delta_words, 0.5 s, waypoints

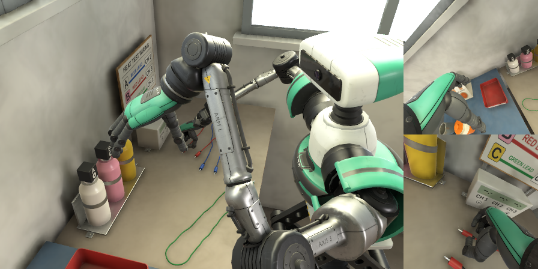R -74 970 1194, -9 98 -18, -90 0 44, 14, tips 17 26 106, 17 67 107, 6 44 75, -10 40 66, -21 39 60. L -95 421 524, 0 100 0, 100 0 -5, 96, tips 15 12 123, 21 -106 124, 4 -106 125, -13 -107 122, -28 -104 102. Base. Camera 989, 0 60 80, 100 0 0

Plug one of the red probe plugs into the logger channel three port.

R right 2 down 26 away 4 open 1t500500500i500500500m500500500r500500500l500500500 B500500500
